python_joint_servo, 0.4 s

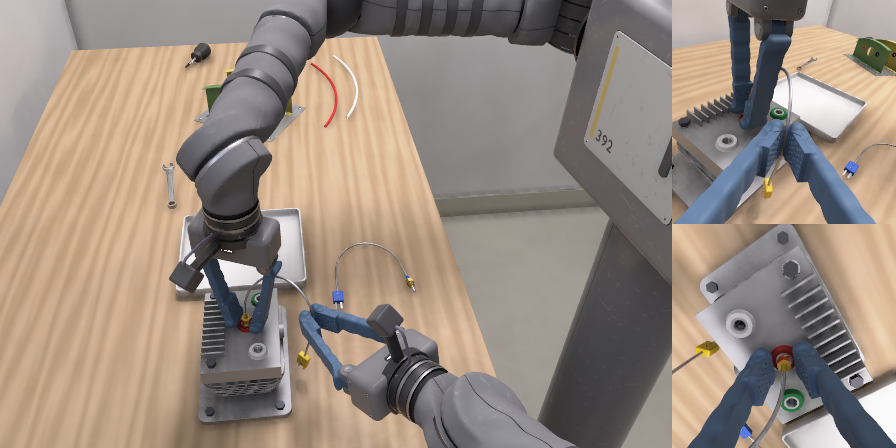R joints 94 17 -101 80 -115 98 -26, 581 -43 90, 0 0 -100, 85 -52 0, 18. L joints 74 55 -103 121 134 9 111, 503 19 126, 43 -87 -24, -90 -44 -1, 0. Camera 610 531 731, -19 -73 -65, -97 26 0
right.servo_j([1.641, 0.295, -1.754, 1.392, -2.001, 1.711, -0.460])
right.gripper.move(0.018)
left.servo_j([1.295, 0.957, -1.799, 2.116, 2.338, 0.149, 1.941])
left.gripper.move(0.000)

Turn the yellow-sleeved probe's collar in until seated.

right.servo_j([1.643, 0.293, -1.758, 1.383, -1.989, 1.712, -0.518])
right.gripper.move(0.000)
